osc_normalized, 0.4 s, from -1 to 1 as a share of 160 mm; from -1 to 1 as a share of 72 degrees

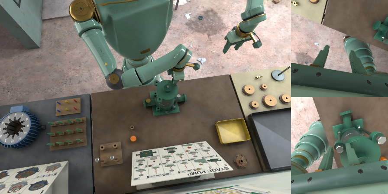R 381 66 214, 1 0 -100, 96 -28 1, 32. L 388 356 315, -1 0 -100, -12 -99 0, 52. Base. Camera 727 -230 1078, -34 13 -93, 40 92 -2

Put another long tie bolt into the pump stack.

[0.072, -0.119, 0.296, 0.000, -0.001, -0.056, 0.41, 0.000, 0.000, 0.000, 0.000, 0.000, 0.000, 0.06, 0.000, 0.000, 0.000]
